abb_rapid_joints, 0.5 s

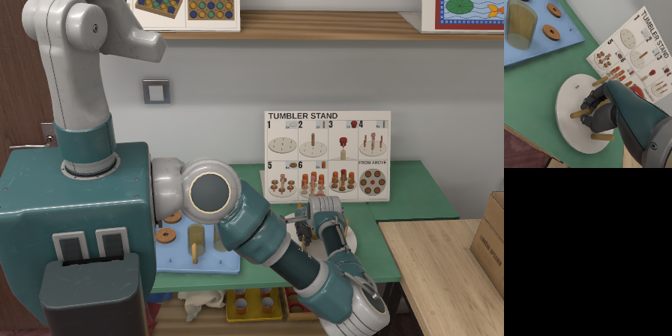R joints -31 44 25 104 49 -47 -11, 377 -472 975, 3 -12 -99, 100 3 3, 5, tips 14 35 124, 23 56 126, 6 54 125, -10 43 56, -22 42 51. Torso joints 917. Base. Camera -535 -111 1867, 81 -18 -56, -19 -98 4
MoveAbsJ [-30.9,43.8,24.8,104.1,48.8,-47.5,-11.2], vmax, fine, tool0;
g_MoveTo 5.4;
Set_thumb [13.9,35.0,124.1];
Set_index [23.4,56.4,125.8];
Set_middle [5.7,54.5,125.2];
Set_ring [-10.0,43.4,55.8];
Set_little [-21.7,41.7,51.0];
Set_torso [917.3];
Set_base [0.0,0.0,0.0];

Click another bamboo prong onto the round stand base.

MoveAbsJ [-35.0,50.4,27.5,107.0,61.9,-48.6,-21.6], vmax, fine, tool0;
g_MoveTo 16.0;
Set_thumb [14.5,29.2,124.3];
Set_index [23.4,64.1,125.8];
Set_middle [5.8,62.4,125.3];
Set_ring [-10.0,42.4,57.8];
Set_little [-21.7,40.7,52.0];
Set_base [0.1,0.0,0.0];
